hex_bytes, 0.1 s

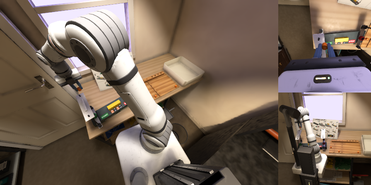R -383 457 368, 1 100 0, 80 -1 60, 18. Base. Head -23 54. Camera 776, 0 81 59, 100 0 0

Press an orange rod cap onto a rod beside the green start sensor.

80C7BA83F800800800FFF800800800800800
